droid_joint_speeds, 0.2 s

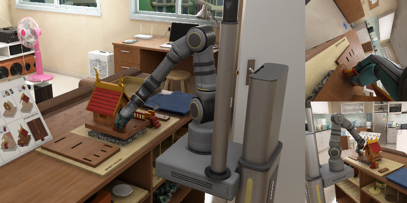R joints 34 2 28 140 76 44 -157, 396 90 94, 40 6 -91, 12 99 12, 2, tips 12 30 105, 20 43 106, 5 46 105. Torso joints 538. Base. Camera -419 1183 728, 48 -80 -36, -86 -52 0

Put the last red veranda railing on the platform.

[0.00, -0.04, -0.01, 0.00, -0.03, 0.03, 0.04, 0.92, -0.001, -0.008, 0.001, 0.001, 0.012, 0.001, 0.000, 0.015, 0.001, 0.000, 0.000, 0.000, 0.00]
